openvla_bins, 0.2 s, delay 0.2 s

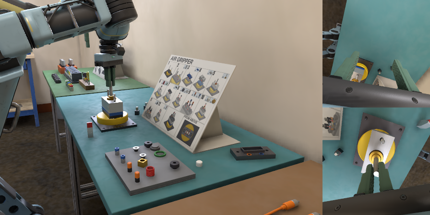R -204 -97 1118, 1 96 28, -56 24 -79, 11. L -310 -298 1319, 1 96 28, 81 -17 56, 68. Base. Camera 381, -1 -96 -28

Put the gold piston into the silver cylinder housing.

128 140 131 128 128 128 0 128 128 128 128 128 128 157 128 128 128
